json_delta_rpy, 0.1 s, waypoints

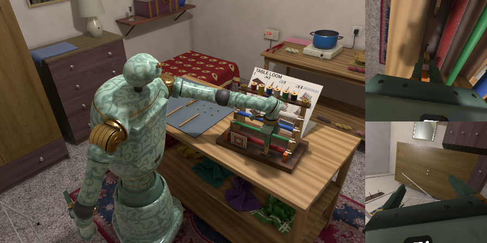R -229 -271 667, -79 45 41, -14 52 -84, 110. L 652 229 898, 0 0 -100, 21 98 0, 17. Base. Camera 798 -874 1767, -40 73 -56, 90 44 -7

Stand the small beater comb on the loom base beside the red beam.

{"right": {"position": {"x": 0.1, "y": 0.4, "z": 0.5}, "rotation": {"roll": 0.0, "pitch": -0.6, "yaw": 0.0}}, "left": {"position": {"x": 30.2, "y": -39.3, "z": 85.8}, "rotation": {"roll": -4.0, "pitch": -11.7, "yaw": 7.8}}, "base": {"forward": -0.5, "left": 0.2, "turn_left": 0.0}}
